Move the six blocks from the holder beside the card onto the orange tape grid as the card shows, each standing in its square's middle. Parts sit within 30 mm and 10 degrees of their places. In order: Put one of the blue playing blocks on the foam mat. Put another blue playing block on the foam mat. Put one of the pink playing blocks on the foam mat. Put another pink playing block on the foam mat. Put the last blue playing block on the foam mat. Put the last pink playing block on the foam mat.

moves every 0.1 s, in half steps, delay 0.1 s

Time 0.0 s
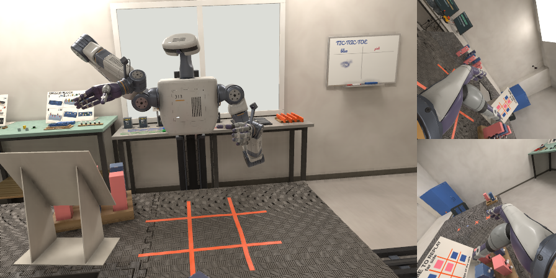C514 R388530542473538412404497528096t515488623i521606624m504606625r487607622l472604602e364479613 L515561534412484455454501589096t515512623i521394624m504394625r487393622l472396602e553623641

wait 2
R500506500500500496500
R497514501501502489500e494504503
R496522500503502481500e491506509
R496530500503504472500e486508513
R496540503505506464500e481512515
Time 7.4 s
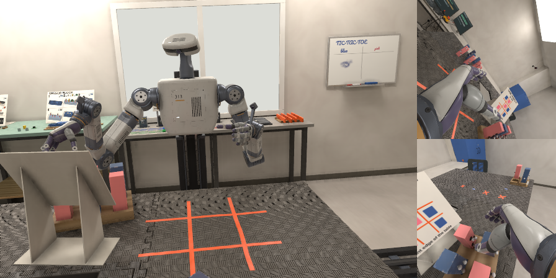C514 R366574516518578440404500471073t515504625i521591626m504592625r488594622l472595607e367602601 L515561534412484455454501589096t515512623i521394624m504394625r487393622l472396602e553623641

Rt500498500i500501500
hold
hold
R500520500t500505500i500494500m500495500r500496500l501495502
R499542502
R499564502t500505500i500496500m500495500r500496500
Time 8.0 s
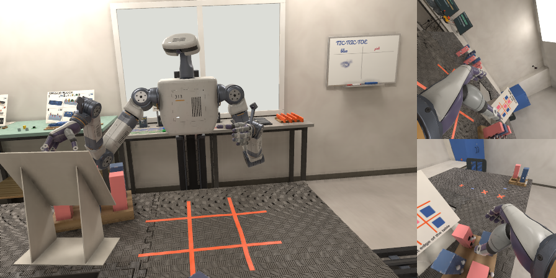C514 R365576516518579441404500472073t515503624i521590625m504591625r488592622l472592608e368604603 L515561534412484455454501589096t515512623i521394624m504394625r487393622l472396602e553623641

R499572502t500505500i500497500m500499500r500497500e511532551
R500572500t500513500i500493500m500497500e509528550
R500562500t499500500i500501500m500499500
R500550500t500496500i500503500
R500536500m500501500
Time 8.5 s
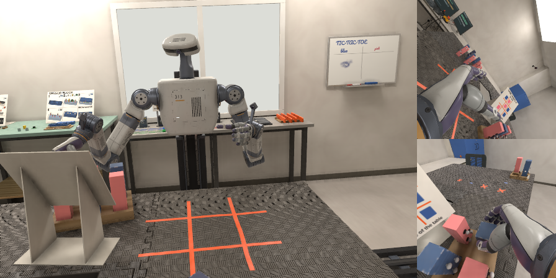C514 R365592516518579441404500472061t515510625i521585625m504587625r488588622l473590609e371611614 L515561534412484455454501589096t515512623i521394624m504394625r487393622l472396602e553624641

R500520500
hold
hold
hold
Rt500512500i500488500m500488500r500488500l500489500
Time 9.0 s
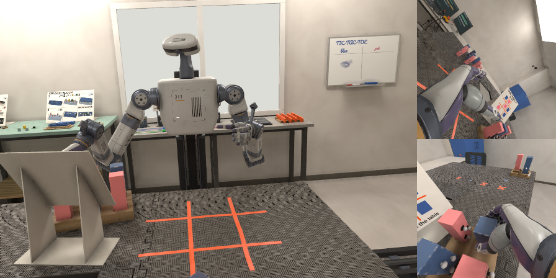C514 R365596516518578441404500472067t515506625i521588625m504588625r488588622l473590609e372612616 L515561534412484455454501589096t515512623i521394624m504394625r487393622l472396602e553624641

R501502498
Rt500511500i500488500m500488500r500488500l499490499
Rt500508500i500495500l499497500
R500492500t500506499m500498499r500495500l500495500
R500480500t502524495i500489498m500495498r500497499
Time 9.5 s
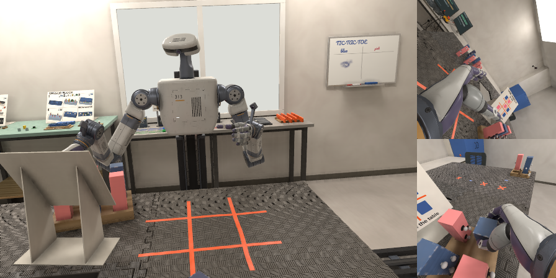C514 R365596516518579441404500472045t515516625i521576626m504576626r488575622l472576609e372612616 L515561534412484455454501589096t515512623i521394624m504394625r487393622l472396602e553624641

R500458500t504539487i499481495m500490497r500494499
R500442500t504543484i499478494m500488497r500493498
R500426500t504544483i499474493m500485496l500498500
R502420501l500497500e478462448
R502424501t502542484m501485496r501494499
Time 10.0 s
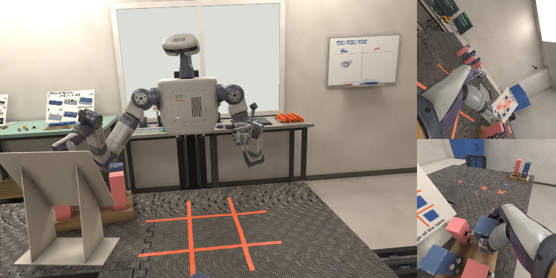C514 R365582516518578441404500472041t517519624i520576625m503575625r487574622l473572609e369606606 L515561534412484455454501589096t515512623i521394624m504394625r487393622l472396602e553624641

R499438502t501538486i500476494m501487496
R500464500t500534489i501479495m501488497r501495499
R500484500t499529491i501482496m501489497r501496499
R500498500t499527493i500483497m501490498
Rt499525494i500484497m501491498r500497499
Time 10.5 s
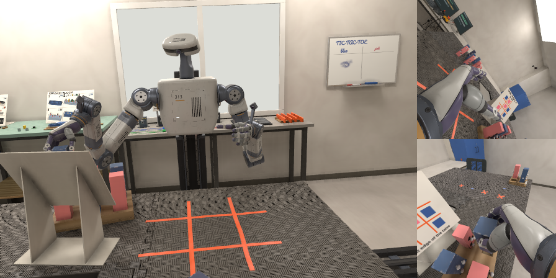C514 R365573516518579441404500472042t516518624i521575625m504575625r488575622l473571609e367602600 L515561534412484455454501589096t515512623i521394624m504394625r487393622l472396602e553624641

Rt499525494i500485497
R500496500t499524494i500487497m500492498 L500496500
R500484500t500525494e499482502 L500484500e500484500
R500466500t501530492i499484496m500491497e499464502 L500466500e500466500
R500448500t502535490i499482496m500489497e498450499 L500450500e501452498
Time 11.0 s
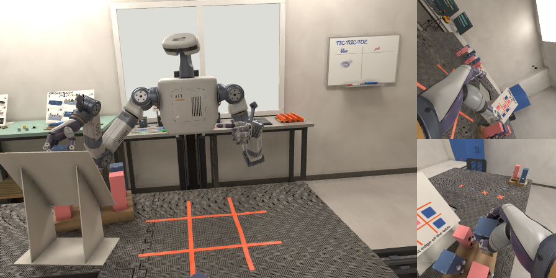C514 R365570516518579441404500472042t514517624i521574625m504575625r487575621l473571609e366599600 L515558534412484455454501589096t515512623i521394624m504394625r487393622l472396602e553621640

R501442503t503536488i499481495r501495499e499446493 L501442503e499452493
R500444500t503537488i500480495m500488497e498448495 L502444501e499454493
R500450500e499452497 L500452500e499454497
R500456500e500454500 L498456499e500454500
R499456502t502534489i499481495m501489497r500496499e500456500 L499456502e501454503
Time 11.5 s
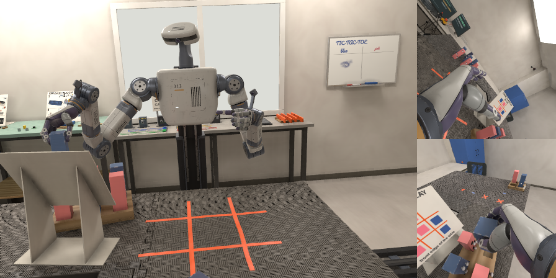C514 R365557516518579441404500472042t514518624i521574625m504575625r488575621l473571609e366586599 L515545534412484455454501589096t515512623i521394624m504394625r487393622l472396602e552609639

R500462500t502532491i499482496e502460505 L500462500e501454507
R500476500t502531491i499483496m500490497e502470510 L500478500e502464513
Rt502530492e501486507 Le502480510
Rt502529493i500484497m500490498r500497500
hold
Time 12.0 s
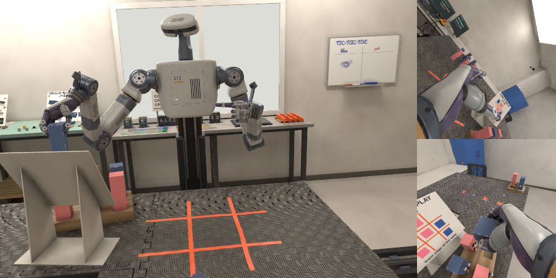C514 R365552516518578441404500472042t515518624i521575625m504575625r487575621l473571609e367580601 L515540534412484455454501589096t515512623i521394624m504394625r487393622l472396602e553602641

Rm501491498
Rt502528493i499485497 L502498501
Rt502527494 B500501501
B500506508
R502498501t502529492i500484496r501496499 B500515520
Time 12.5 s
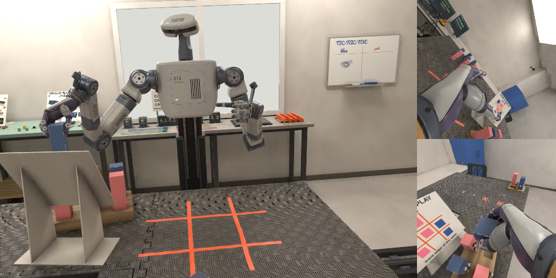C514 R367552515519578441404501471043t515517625i521575626m504575626r487575622l473571609e368580600 L516540535413484454453501588096t515512623i521394624m504394625r487393622l472396602e554602642

B500526534
B501535546
Rt502533490i499482496m500489497 B503544557
Rt503535489i499481495 B505551565
B507555571
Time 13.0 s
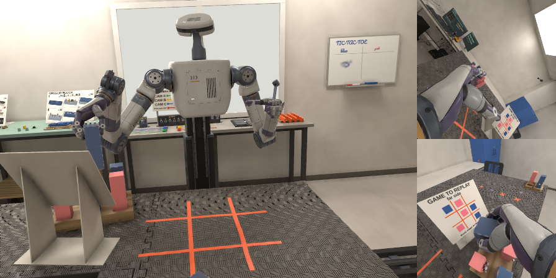C514 R414552500529579445411501454042t515518624i520575625m504575626r488575622l473571609e400580584 L558540546422484439438501579096t515512623i521394624m504394625r487393622l472396602e575602658

R502498501499500502500 B511557575
Rt502533490 B515557577
B517554574
Rt502531491i500482496 B519551570
R496498503t502530492i500483496m501490497 B519544562
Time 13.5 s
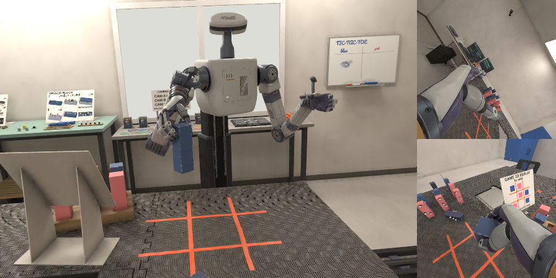C514 R492552488542579455427499432042t515518624i520575625m504575626r488575622l473571609e454580564 L618540572442484420419500559096t515512623i521394624m504394625r487393622l472396602e603602684

Rt501529492 B518537554
Rr500497500 B516527542
Rt501528492 B512519530
B506511517
hold
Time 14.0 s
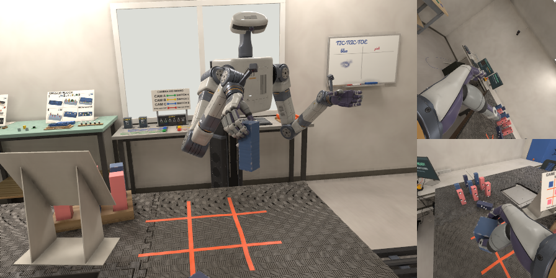C514 R533552487548579461438499422042t515518624i521575625m504575626r488575622l473571609e485580557 L646540588454484413412500547096t515512623i521394624m504394625r487393622l472396602e615602697

Rt502532491i500483496m500490497r500496499
Rt502533491i500482496r500495499
hold
Rr500496499
hold
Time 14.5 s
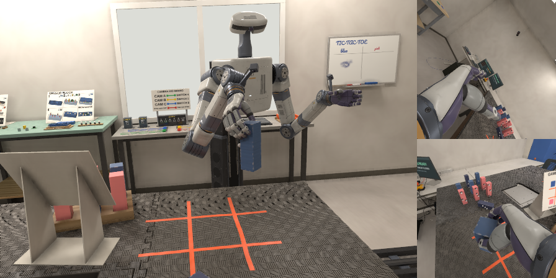C514 R532552487548579461438500422042t515518624i521575625m504575625r488575622l473571609e484580557 L645540588454484413412501547096t515512623i521394624m504394625r487393622l472396602e615602697

hold
hold
hold
hold
hold
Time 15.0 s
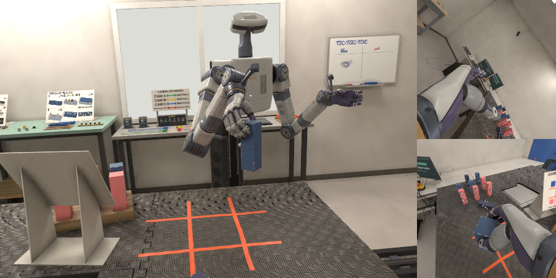C514 R532552487548579461438500422042t515518624i521575625m504575625r488575622l473571609e485580557 L645540588454484413411501547096t515512623i521394624m504394625r487393622l472396602e615602697

R502506488
R504516471500502500500
R507528452500508500500
R510534439500518500500
R513538430500528500500
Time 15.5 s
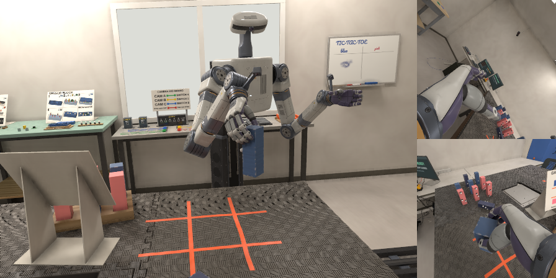C514 R534558477545579458432500427042t515518624i521575625m504575625r488575622l473571609e487581557 L645540588454484413411501547096t515512623i521394624m504394625r487393622l472396602e615602697

R514540426500534500500
R516542427500536500500
R515540429498538499500
R513538432498540499500e555484477
R512538434498540499500
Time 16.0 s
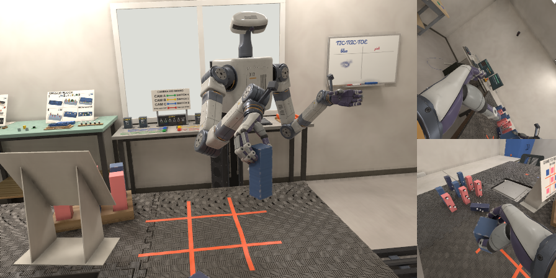C514 R536567461532579447414500449042t515518624i521575625m504575625r488575622l473571609e500578552 L645540588454484413411501546096t515512623i521394624m504394625r487393622l472396602e615602697

R512540434500540500500
R513544432500540500500t501532491
R514550431500538500500
R515558433500536500500
R513562441500530500500
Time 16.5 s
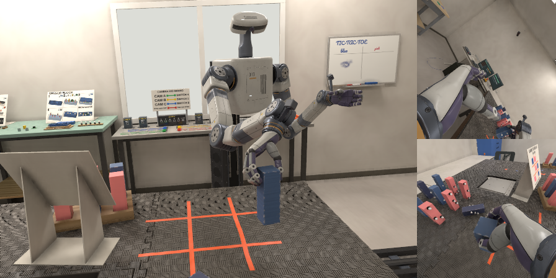C514 R538579443513579440402500479042t515518624i521574625m504575625r488575622l473571609e517570545 L645540588454484413411501546096t515512623i521394624m504394625r487393622l472396602e615602697

R510564451499522502500 L499500502
R506562463
R504556475498504499500
R501548485
R500542491
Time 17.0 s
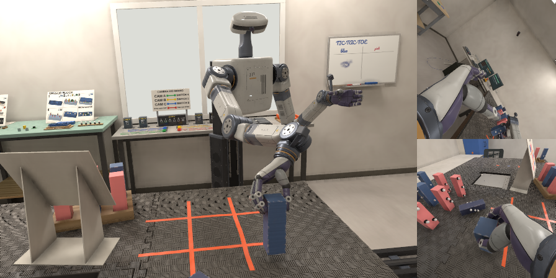C514 R540594435507579439401500488042t515518624i521574625m504575625r488575622l473571609e526562542 L645540588454484413411501547096t515512623i521394624m504394625r487393622l472396602e615602697

R500530496
R501520498
R500510500
hold
hold
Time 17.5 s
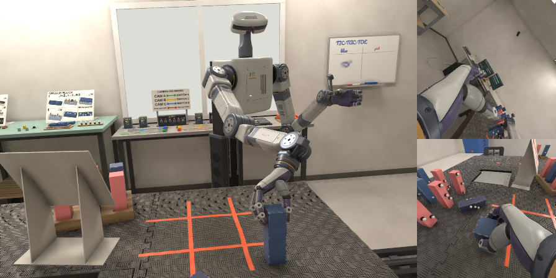C514 R540598434507578438401500488042t515518624i521574625m504575625r488575622l473571609e527561542 L645540588454484413411501547096t515512623i521394624m504394625r487393622l472396602e615602697

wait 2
R500500500t500517497i500491499m500495499r500498500
R500498500t499500500i500499500m500499500r500500501
R500496500t500498500i500502500m500502500r500502500l500502500
R500492500t500496500i500504500m500504500r500504500l500505500
R500480500t500491500i500511500m500511500r500510499l500515500
R500464500t500483500i500518500m500517500r500516500l500520499
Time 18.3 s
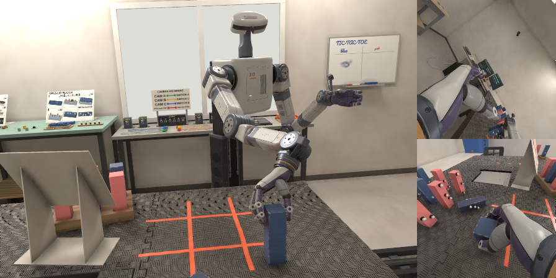C514 R540597434507579439401500488050t515514624i521578626m504578626r487578622l473574609e526561542 L645540588454484413411501547096t515512623i521394624m504394625r487393622l472396602e615602697

R496446503t500487500i500513500r500514500
R489432508t500494499m500507499
R472420519l500503499
R454418532502498501500e444524502
R432430547
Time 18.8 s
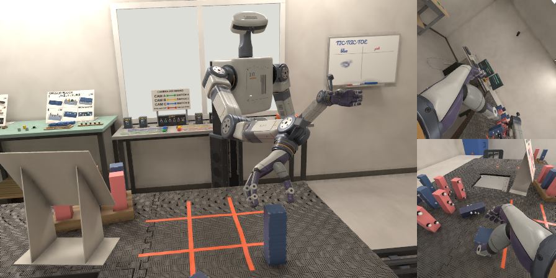C514 R536582437507579439401500488078t515500624i521593626m504593625r487594622l472594608e520564542 L645540588454484413412501547096t515512623i521394624m504394625r487393622l472396602e615602697

R417450558502496501500
R407472564t500500501
R405486567500496500500
R404496569502496501500
R403502568e404538544
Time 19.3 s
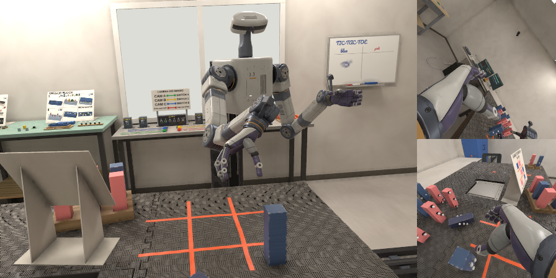C514 R516572452509579439401500485079t515500625i521593626m504594625r487594622l472594607e499576550 L645540588454484413412501547096t515512623i521394624m504394625r487393622l472396602e615602697

R401502567502498501500e404530549
R403502568502496501500
R404502569502496501500
R404502569502496501500
R403500566502496501500e427518565
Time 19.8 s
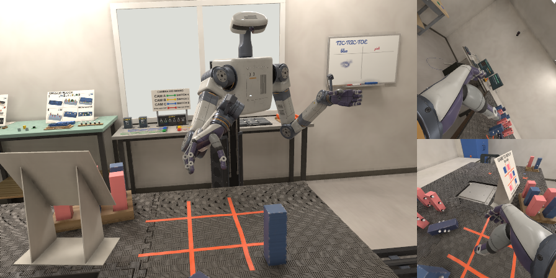C514 R490573471511580441402500482078t515500625i521593626m504594625r487594622l472594607e478583564 L645540588454484413412501547096t515512623i521394624m504394625r487393622l472396602e615602697

R403500566502496501500e432516568
R403502568504496502500e441516573
R404502569504496500500e452516577
R405500567502496501500e459514578
R404500569502496501500e465514579
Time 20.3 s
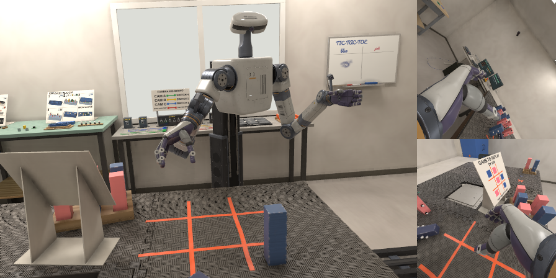C514 R469573486513581443402500478078t515500625i521593626m504594625r487594622l472594607e464587582 L645540588454484413412501547096t515512623i521394624m504394625r487393622l472396602e615602697

R404502569e470512577
R403502568502498501500e476510575
R403502566502496501500e479508573
R405502567e483506570
R405500567502498501500e484502568
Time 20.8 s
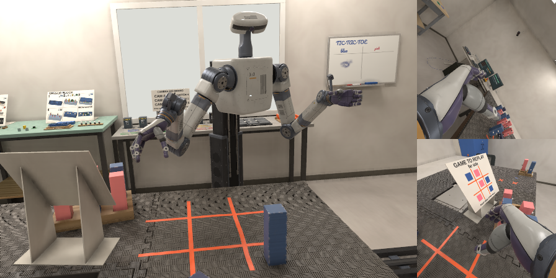C514 R445573503515582444403500474078t515500625i521593626m504594625r487594622l472594607e458590601 L645540588454484413412501547096t515512623i521394624m504394625r487393622l472396602e615602697

R405500567502498501500e486498565
R405502567502496501500e489496562
R408506567e491496559
R415508561
R424512553
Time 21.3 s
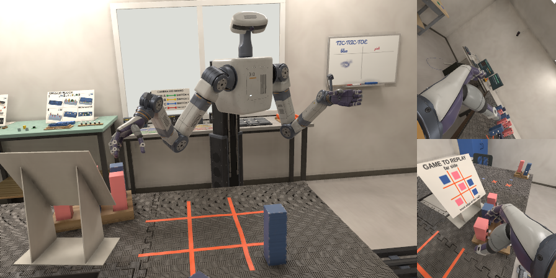C514 R422574520516582445404500472078t515500625i521593626m504594625r487594622l472594607e456589616 L645540588454484413412501547096t515512623i521394624m504394625r487393622l472396602e615602697

R439516542
R453520534500500500500
R471520521
R484518512
R493512505
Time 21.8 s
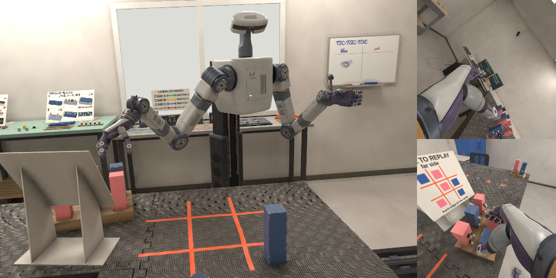C514 R410578529516582445404500472078t515500625i521593626m504594625r487594622l472594607e457589622 L645540588454484413412501547096t515512623i521394624m504394625r487393622l472396602e615602697

hold
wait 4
R501500498
hold
R501500498
hold
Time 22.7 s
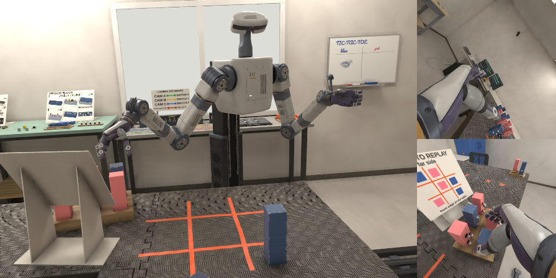C514 R410579529516582445404500472078t515500625i521593626m504594625r487594622l472594607e457589622 L645540588454484413411501547096t515512623i521394624m504394625r487393622l472396602e615602697

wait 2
R500522500t500503500i500496500m500495501r500496500l500496502
R499546502
R499566502i500496500m500495500r500496500
R500568500500498500500t500503500i500497500r500497500
R500558500
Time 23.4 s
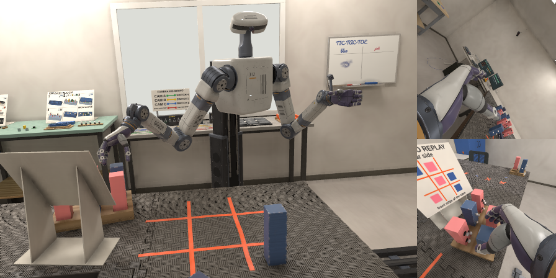C514 R409588529516582445404500472071t515503625i521589626m504588625r487590622l472591609e462593625 L645540588454484413411501547096t515512623i521394624m504394625r487393622l472396602e615602697

R500544500t500502500i500499500
R499524502t500506500i500496500m500498500
R500508500t500501500i499500500m500500501
R500500500t501508500i500496500m500498500
Rt500498500i500502500m500501500
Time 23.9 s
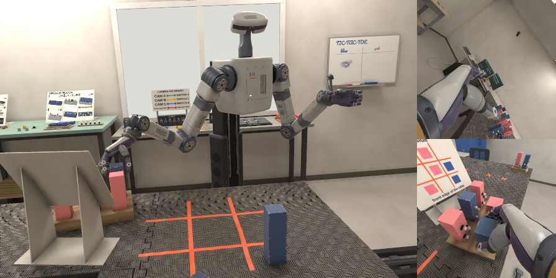C514 R409596529517582445404500471060t515510625i521585626m504586625r488588622l472590609e465594626 L645540588454484413412501547096t515512623i521394624m504394625r487393622l472396602e615602697

hold
R500502500t500508500i500490500m500488500r500488500l500487500
Rt500509500i500489500m500488500e497498505
R500504500t500509500i500489500m500488500r500488500l500489500
R500504500t500508500i500494500l500495500
R500500500t500506499i500495499m500498499r500494500l500495500
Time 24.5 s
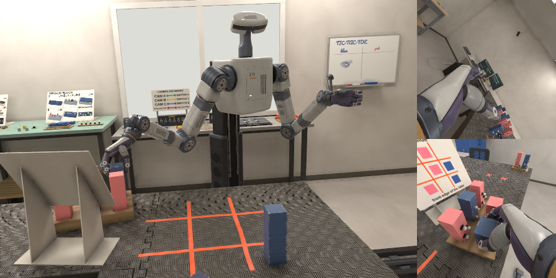C514 R409596529517582445404500471045t515515625i521576626m504575626r487575622l472576609e465594627 L645540588454484413412501547096t515512623i521394624m504394625r487393622l472396602e615602697

R500490500t501524494i499488497m500495498r500496499
R500474500t503540486i499479494m500490496r500494498
R500458500t504544484i499478494m500489497r501493498
R500448500t504544483i500474492m500485496r501493499l500498500
R500446500i500473492l500496500
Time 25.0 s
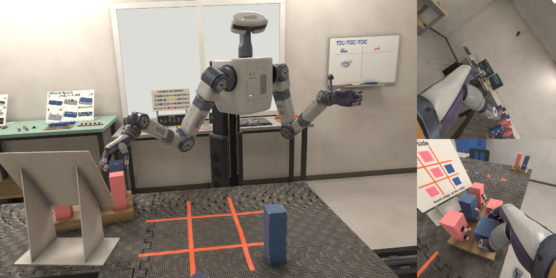C514 R409591529516582445404500471042t516518624i520575625m504575625r487574622l472572609e462592625 L644540588454484413412501547096t515512623i521394624m504394625r487393622l472396602e615602697

R502458501t503541485i500475493m501486496r500494499
R500478500t501536488i499478495m501488497
Rt500531491i499481496m501490498r500495499
Rt500526493i500483497m500491498r501496499
Rt499522495i500485497m500492498
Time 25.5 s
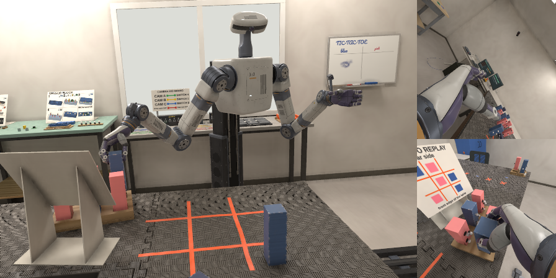C514 R409584529517582445404500471042t516518625i520575626m504574626r487574622l472569609e459591624 L645540588454484413411501547096t515512623i521394624m504394625r487393622l472396602e615602697

R500496500t499518496i500488497m500493498r501497499
R500482500t499517497i500489498m500494499
R500462500t499522496i500488498m501493499
R503438499502502501500t501531492i500484497m501491498r500497499
R505420498t502538489i499481495m500490497r500496499
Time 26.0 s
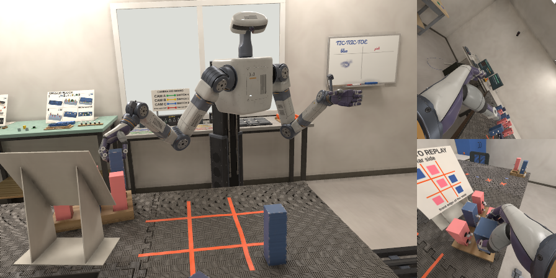C514 R409578529516582446404500472043t515516624i521573626m504574626r488574622l472569609e456589622 L645540588454484413412501547096t515512623i521394624m504394625r487393622l472396602e615602697

R514402491500502500500t503537489
R525394484500504500500t502534490m500490497e447456451
R544398469500504500500t502533491i500482496e448452441
R562412456500504500500t502531492i500483496m501491497
R580440443500506500500t501528493i500484496r500497499
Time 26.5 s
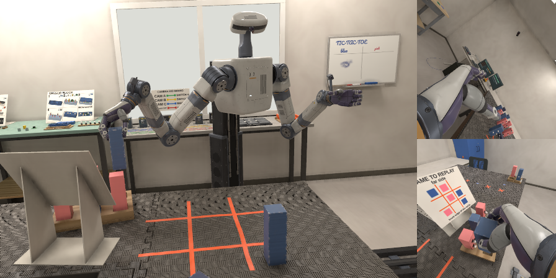C514 R415556525515582445403500474042t515517624i521574626m504574626r487574622l472569609e444579609 L644540588454484413411501547096t515512623i521394624m504394625r487393622l472396602e615602697

R592466433500506500500t501526494i500486497m500492498
R595490428500506500500t501525494e491474436
R594506425500504500500t501524495i500487497m500493498r500498500e493474442
R589520423500504500500e499476443
R583532420501506498500t501526494i500486497m501492498e503478443
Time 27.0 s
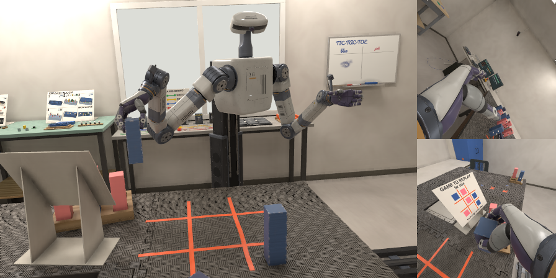C514 R437551508511582444402499479043t515516624i521574626m504574626r487574622l472569609e442572593 L645540588454484413411501547096t515512623i521394624m504394625r487393622l472396602e615602697

R575546418501506498500t502528494i500485497r501497499e506482446
R567558418500506500500t502531492i500483496m500491497r501496499e508484450
R555568418500504500500t502533491i499482496m500490497e512490456
R548574419498504499500e514492460
R539582426498504499500e517496464
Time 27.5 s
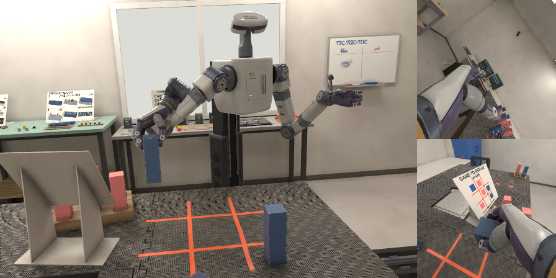C514 R454564487508583444401499484042t515517624i521574626m504574625r488574621l472569609e444568581 L645540588454484413411501547096t515512623i521394624m504394625r487393622l472396602e615602697

R534588432500504500500e520500467
R527588444t502531492i500483496e520506475
R523582456498502499500e521512482
R517576468t502529493i500484496m500491498r500497500e519516490
R511568479e517516498
